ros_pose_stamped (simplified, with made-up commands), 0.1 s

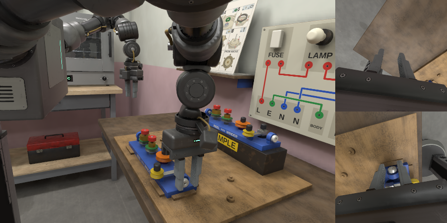R 438 -330 53, 0 -1 -100, -98 -17 0, 28. L 390 283 135, 0 0 -100, 63 -77 0, 33. Camera 271 -692 316, 29 92 -26, 96 -29 5
right_pose: {position: {x: 0.4379, y: -0.3295, z: 0.0531}, orientation: {x: 0.766, y: -0.643, z: 0.005, w: 0.005}}
right_gripper: {position: 0.0282}
left_pose: {position: {x: 0.3896, y: 0.2832, z: 0.1348}, orientation: {x: -0.942, y: -0.336, z: 0.000, w: 0.001}}
left_gripper: {position: 0.0335}

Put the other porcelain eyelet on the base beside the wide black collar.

right_pose: {position: {x: 0.4377, y: -0.3295, z: 0.0528}, orientation: {x: 0.766, y: -0.643, z: 0.004, w: 0.005}}
right_gripper: {position: 0.0334}
left_pose: {position: {x: 0.3896, y: 0.2837, z: 0.1346}, orientation: {x: -0.942, y: -0.336, z: 0.000, w: 0.001}}
